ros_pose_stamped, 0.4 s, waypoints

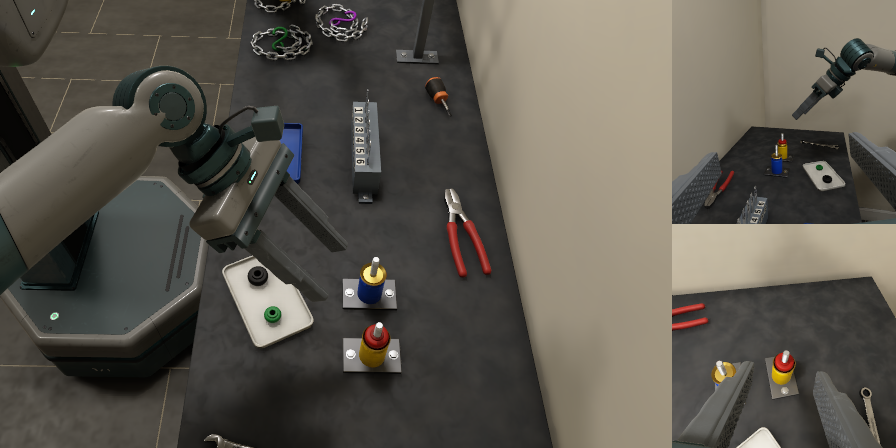R 581 -481 204, 62 -20 -76, -32 -95 -1, 60. L 540 39 325, 19 -97 -13, -97 -21 14, 128. Camera 569 -816 766, 4 58 -82, 100 0 4
right_pose: {position: {x: 0.5813, y: -0.4813, z: 0.2043}, orientation: {x: 0.925, y: -0.152, z: 0.344, w: 0.052}}
right_gripper: {position: 0.0602}
left_pose: {position: {x: 0.5395, y: 0.0387, z: 0.3247}, orientation: {x: 0.612, y: -0.436, z: 0.479, w: 0.453}}
left_gripper: {position: 0.1280}

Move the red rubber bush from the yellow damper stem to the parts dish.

right_pose: {position: {x: 0.6148, y: -0.4913, z: 0.1475}, orientation: {x: 0.931, y: -0.202, z: 0.298, w: 0.064}}
left_pose: {position: {x: 0.5391, y: 0.0388, z: 0.3245}, orientation: {x: 0.611, y: -0.436, z: 0.480, w: 0.454}}
